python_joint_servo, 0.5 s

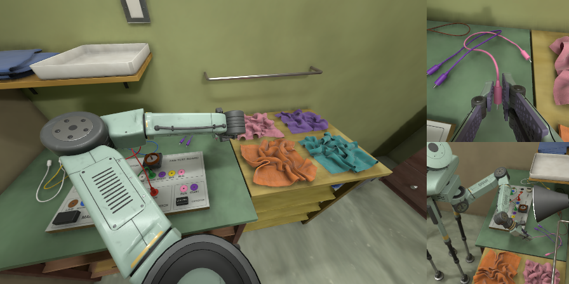R joints -43 108 89 128 -60 -82 83, 745 -121 80, 70 8 -71, 11 -99 0, 13. Torso joints 558. Base. Camera 238 -14 513, 71 -13 -69, -18 -98 0
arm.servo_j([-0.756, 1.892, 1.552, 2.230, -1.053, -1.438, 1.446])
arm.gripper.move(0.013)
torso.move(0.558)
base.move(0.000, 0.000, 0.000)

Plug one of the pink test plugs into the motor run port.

arm.servo_j([-0.756, 1.893, 1.552, 2.231, -1.053, -1.439, 1.445])
arm.gripper.move(0.011)
base.move(-0.026, -0.067, 0.066)
